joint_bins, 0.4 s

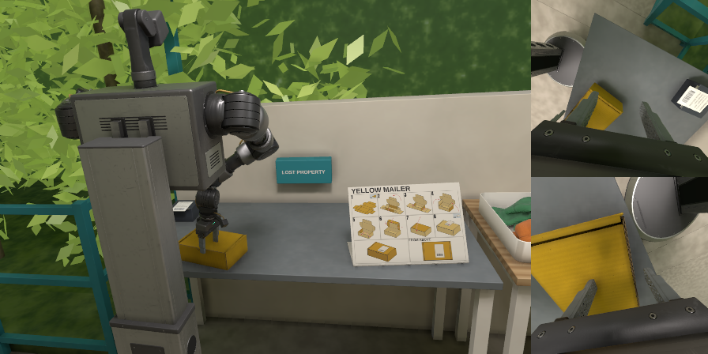R joints 66 -2 -122 92 -51 -30 103, 351 13 866, 7 13 -99, -97 22 -4, 80. L joints 93 36 -121 117 -62 -11 92, 437 257 1040, 1 -1 -100, 97 26 1, 70. Torso joints 947. Base. Camera -975 -597 1624, 91 25 -33, 24 -97 -8

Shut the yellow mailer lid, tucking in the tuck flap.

128 128 128 128 128 128 128 186 129 129 128 128 126 129 134 163 127 128 128 128
